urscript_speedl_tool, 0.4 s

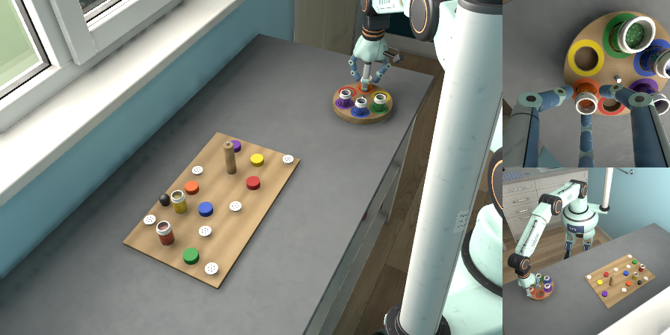R 290 797 1101, 1 100 2, -98 1 -22, 44, tips 0 -30 146, 26 15 146, -26 15 147. Base. Camera 854, -5 72 69, 100 6 0

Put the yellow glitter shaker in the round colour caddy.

speedl(in_tool([0.001, 0.003, -0.047, 0.00, 0.00, 0.00]), a=5)
rq_move(174)
set_thumb([0.000, 0.000, 0.000])
set_index([-0.002, -0.002, -0.001])
set_middle([0.003, -0.002, 0.000])
set_base([0.000, 0.000, 0.000])
